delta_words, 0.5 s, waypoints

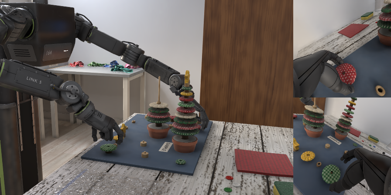R -123 347 933, 4 94 33, 99 0 -13, 66, tips 13 1 105, 20 79 106, 5 79 105, -9 34 56, -18 33 50. L 194 379 1181, -16 94 -31, -89 0 46, 62, tips 13 -2 105, 20 -77 106, 5 -77 105, -8 -34 55, -18 -33 50. Base. Camera 409, 0 22 98, 100 -1 0

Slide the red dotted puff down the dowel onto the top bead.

R right 0 close 1i500500501m500500500r500500500l500500500 L left 12 up 54 near 5 close 3t500500500i500508499m500500500r500500499l500500500 B500500500
